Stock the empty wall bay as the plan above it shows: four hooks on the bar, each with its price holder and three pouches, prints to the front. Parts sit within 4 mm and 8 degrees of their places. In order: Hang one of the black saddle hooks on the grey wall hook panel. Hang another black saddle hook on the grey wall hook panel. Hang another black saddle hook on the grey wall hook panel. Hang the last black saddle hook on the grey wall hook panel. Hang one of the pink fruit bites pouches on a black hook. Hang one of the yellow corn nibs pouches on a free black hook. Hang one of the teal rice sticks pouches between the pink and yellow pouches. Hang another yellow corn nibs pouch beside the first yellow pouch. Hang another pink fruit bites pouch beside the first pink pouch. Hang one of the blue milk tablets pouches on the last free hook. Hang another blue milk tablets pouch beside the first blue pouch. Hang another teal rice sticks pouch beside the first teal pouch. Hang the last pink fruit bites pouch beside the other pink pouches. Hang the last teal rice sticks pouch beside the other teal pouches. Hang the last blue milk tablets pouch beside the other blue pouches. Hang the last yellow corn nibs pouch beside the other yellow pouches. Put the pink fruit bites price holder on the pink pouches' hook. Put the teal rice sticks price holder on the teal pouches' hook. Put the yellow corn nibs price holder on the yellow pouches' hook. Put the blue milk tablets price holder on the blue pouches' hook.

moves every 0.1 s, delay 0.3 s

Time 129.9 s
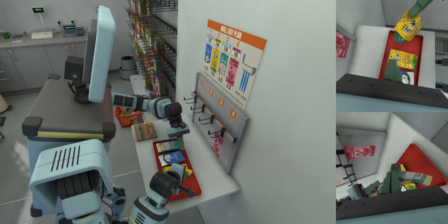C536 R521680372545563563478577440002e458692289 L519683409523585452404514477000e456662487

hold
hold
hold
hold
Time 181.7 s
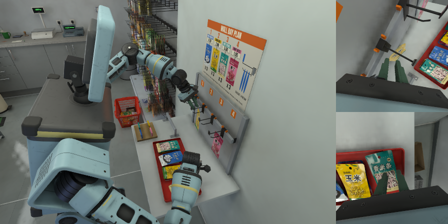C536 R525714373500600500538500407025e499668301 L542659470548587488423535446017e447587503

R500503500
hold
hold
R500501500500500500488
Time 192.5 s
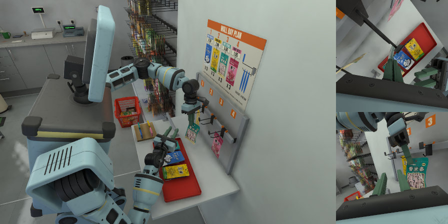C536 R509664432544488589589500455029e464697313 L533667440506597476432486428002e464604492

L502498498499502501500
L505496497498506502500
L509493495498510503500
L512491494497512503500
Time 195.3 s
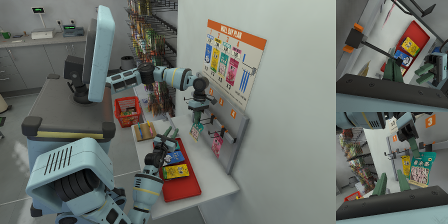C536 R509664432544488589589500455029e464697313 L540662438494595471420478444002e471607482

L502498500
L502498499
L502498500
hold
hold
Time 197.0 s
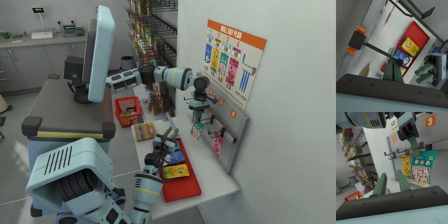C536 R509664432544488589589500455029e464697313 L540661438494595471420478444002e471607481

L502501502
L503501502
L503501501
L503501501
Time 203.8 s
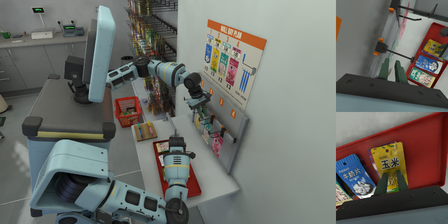C536 R510713397500600500517500401024e504667320 L550657444534593482413524457017e464601491

hold
hold
R500500500
hold
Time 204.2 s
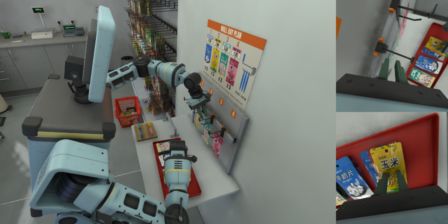C536 R511713392500600500517500401024e504667315 L550657444534593482413524457017e464601491

R500500499
R501500494
R503500489
R504501484
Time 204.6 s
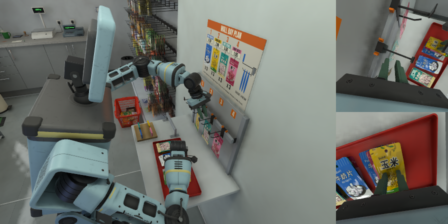C536 R511713392500600500517500401024e504667315 L550657444534593482413524457017e464601491

R504502482
R505504480
R505504480
R504503481
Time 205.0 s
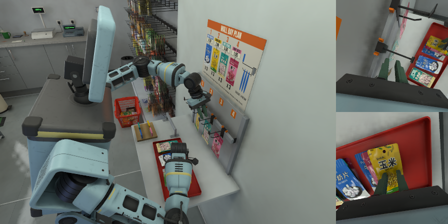C536 R512713388500600500517500401024e504666311 L550657444534593482413524457017e464601491

R504501483
R503496487
R502491494
R502487512500499500500
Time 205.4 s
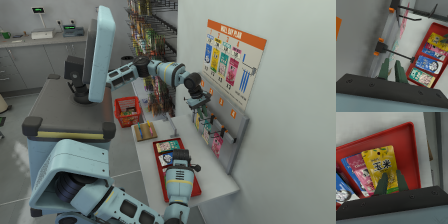C536 R514715379500600500517500401024e502665302 L550657444534593482413524457017e464601491

R502484528
R500484539500499500500
R499486540
R496491534
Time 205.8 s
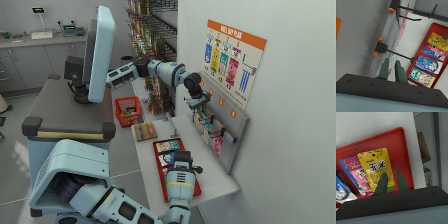C536 R516712378500600500518500402024e503664301 L550656444534593482413524457017e464601491

R495495525
R496499513
hold
hold
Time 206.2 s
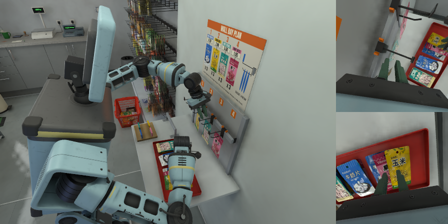C536 R515706393500600500519500402024e507663317 L550657444534593482413524457017e464601491

R500500499500499500500
hold
hold
R502501492500501500500
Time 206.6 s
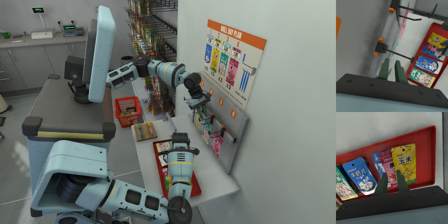C536 R514706397500600500519500402024e507663320 L550657444534593482413524457017e464601491

R504503482500502500500
R505505470500503500500
R506506463500503500500
R506505467
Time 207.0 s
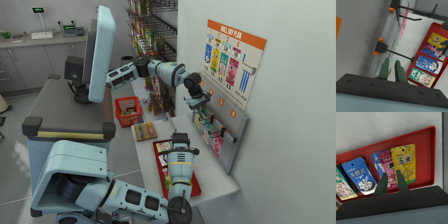C536 R514706396500600500519500402024e507663319 L550657444534593482413524457017e464601491

R504504477500501500500
R502502489
hold
R500500500
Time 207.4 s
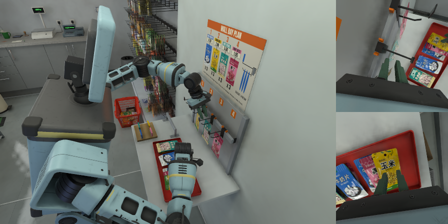C536 R517708382500600500515500401024e505663306 L550657444534593482413524457017e464601491

hold
R500501500
R500505500
R500511500500501500500
R500516500
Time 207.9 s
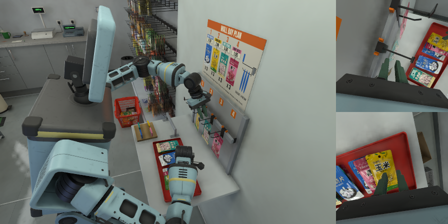C536 R517708379500600500515500401024e504663303 L550657444534593482413524457017e464601491

R500518499
R500515499
R500511500
R500508500
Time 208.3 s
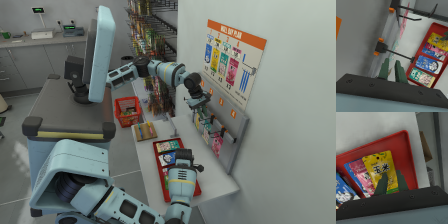C536 R517714379500600500514500401024e503664303 L550657444534593482413524457017e464601491

R500505500
hold
hold
R500501500499500500488
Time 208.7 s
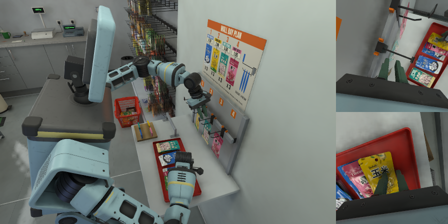C536 R517718379500600500514500401024e502666303 L550657444534593482413524457017e464601491

hold
hold
R500501499
R500501499500500500495
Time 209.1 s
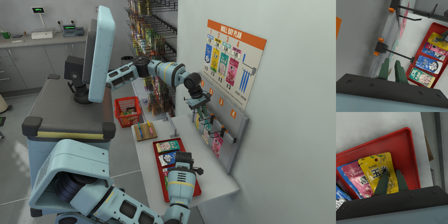C536 R517718379500600500514500401017e502666303 L550657444534593482413524457017e464601491

hold
R500500499500500500495
hold
R500500500
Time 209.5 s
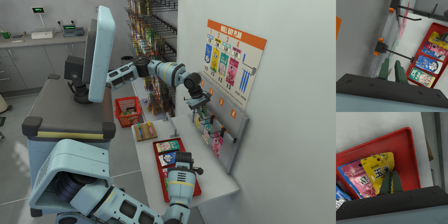C536 R517718379500600500514500401007e502666303 L550657444534593482413524457017e464601491

R500500500
hold
hold
hold
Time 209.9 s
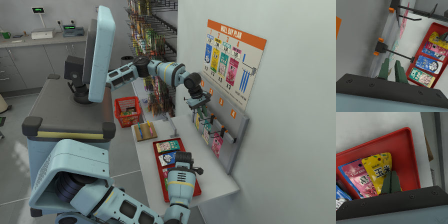C536 R517718379500600500514500401002e502666303 L550657444534593482413524457017e464601491

hold
hold
R500493500
R500485500
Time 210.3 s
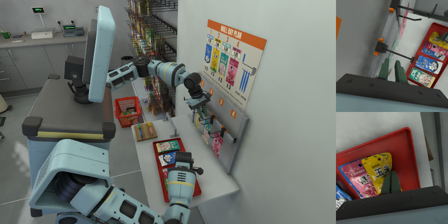C536 R517718379500600500514500401002e502666303 L550657444534593482413524457017e464601491

R501475501502499499500
R500469502504498498500
R501468504511495494500
R502472507518491490500
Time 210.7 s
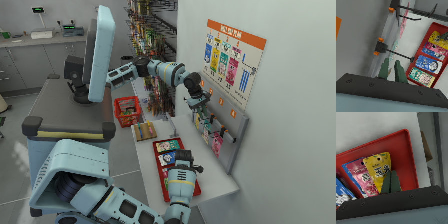C536 R517715379500600500514500401002e502665303 L550657444534593482413524457017e464601491

R502474510523488486500
R502475513525487483500 L499499499
R502475515526486481500 L497493499
R501475518525486480500 L493484499
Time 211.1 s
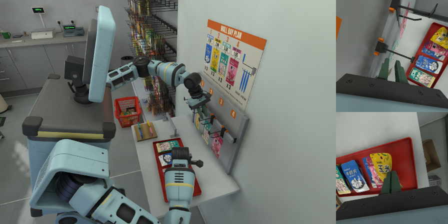C536 R518701381510597520525517405002e502661296 L550657444534593482413524457017e464601491

R500475520524487479500 L487474498
R499475522523488477500 L481468497500502498500e487481509
R498475524522490475500 L471474493501507495500e480483517
R497475527521491475500 L462484488501511492533e473487524
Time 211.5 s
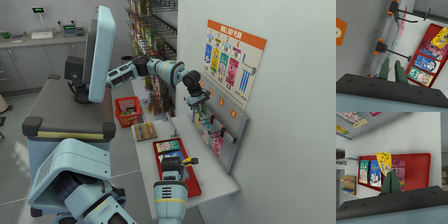C536 R518690388527577557551539423002e495660282 L548652443534593482413524457017e463599492

R495475530521492474500 L456496486502513490500
R496475533520493472500 L453501486503514489500
R494477536518495471500 L452509486503513489500
R493478537516497473500 L455511487502511490500e477502519
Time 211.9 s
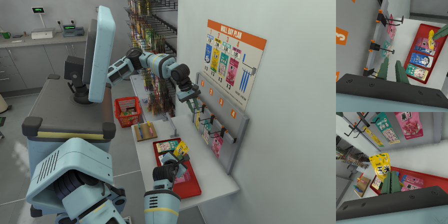C536 R517679399538542582575538446002e488665277 L534642439540589480411533468027e455592499

R494482531512498479500 L464511490502509493500e483502514
R496488522508499485500 L476508493501506496500e490502508
R498494511504500492500 L489505496501503498500
R499500504 L497503498
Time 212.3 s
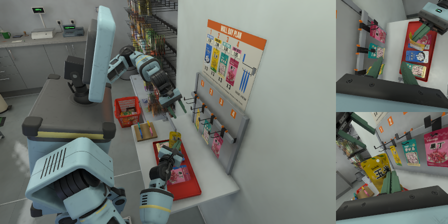C536 R514669414541503591590516459002e479681287 L515645434550583475413548485050e443592509

hold
L500500500
hold
hold
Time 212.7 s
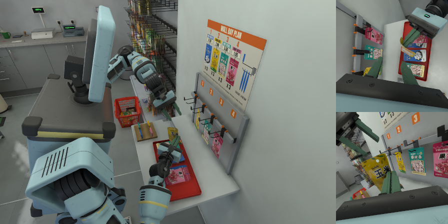C536 R514666418541494591591509459002e475687294 L510647432552582474415551489050e440592511

hold
hold
hold
hold
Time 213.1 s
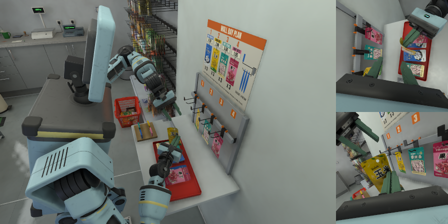C536 R514666418541494591591509459002e475687294 L510647432552582474414551489050e440592511

hold
hold
hold
hold
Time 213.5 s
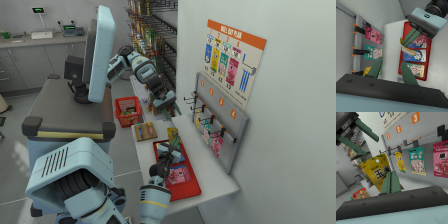C536 R514666418541494591591509459002e475687294 L510647432552582474414551489050e440592511

hold
hold
hold
hold
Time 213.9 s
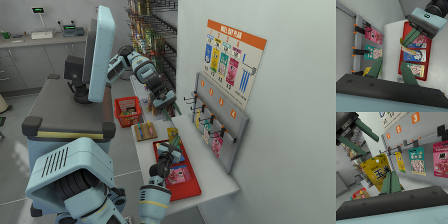C536 R514666418541494591591509459002e475687294 L510647432552582474414551489050e440592511

hold
hold
hold
hold
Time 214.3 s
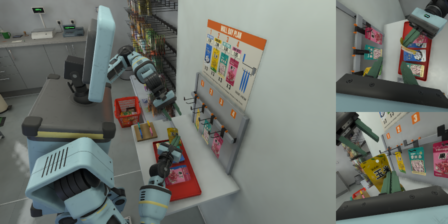C536 R514666418541494591591509459002e475687294 L510647432552582474414551489050e440592511

hold
hold
hold
hold
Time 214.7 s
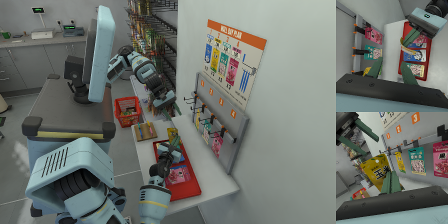C536 R514666418541494591591509459002e475687294 L510647432552582474414551489050e440592511

hold
hold
hold
hold
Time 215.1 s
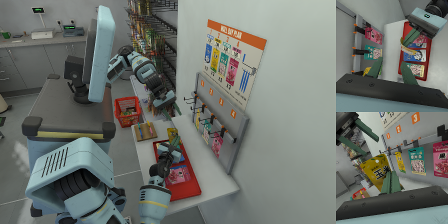C536 R514666418541494591591509459002e475687294 L510647432552582474414551489050e440592511

hold
hold
hold
Re505496498
Re510492496
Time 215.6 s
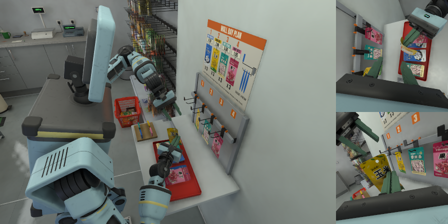C536 R514666418541494591591509459002e475687294 L510647432552582474414551489050e440592511

Re512490496
R500500500500502500500e508494498 L500501500499500501500
R500500500500506500500 L499501499498499503500
R499500500500513500500 L498501499497497506500
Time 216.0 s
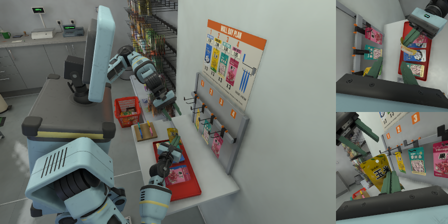C536 R514666418541494591591509459002e477685293 L510647432552582474414551489050e440592511

R497500499500521499500 L497502498495496510500
R496500498500528499500 L496503497494495514500
R496500497500531500500 L495503497493495515500
R496499496500532500500 L495504497493495515500
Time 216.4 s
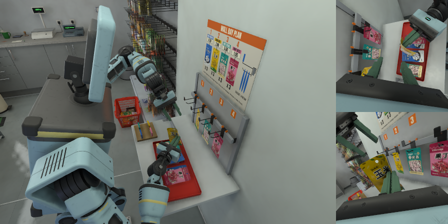C536 R514666418550494587587509451001e476687296 L510647432548583473412546486050e441593511

R495500496500532500500 L496504497493494515500e506501496
R495500496500529500500e459509551 L496503496493494515500e506502496
R495499496500522499500e476503537 L496503496493495515500
R496500498500515499500e482500525 L496505495493495514500
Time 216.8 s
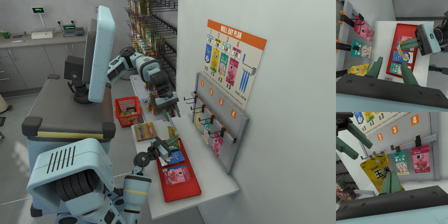C536 R513666417578494563563509423001e455701315 L508649431534588468407528477050e443595509

Re488500514 L498509494495496510500
R499499500500502500500 L500513492497498506500
R500500499 L501520490499499503500
L502520490
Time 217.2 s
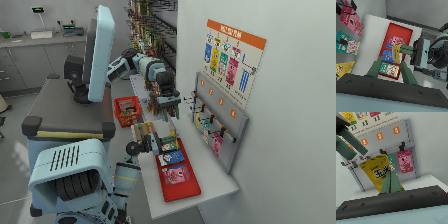C536 R511666415595494530530509405001e442703331 L506650429517591461405504468050e446597508

L502517493
L501511495500500500460
L500505498500500500460
L500501500500500500464
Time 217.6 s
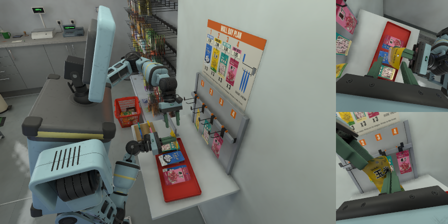C536 R510666415596494526526509404001e440703332 L506658425511590458407495465050e450600506

hold
L500500500
hold
L500500500500500500495
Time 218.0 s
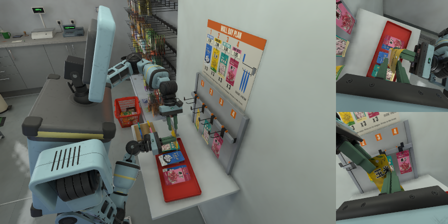C536 R510666415596494526526509404001e440703332 L507661424511590458407494465015e451601505

hold
hold
hold
hold
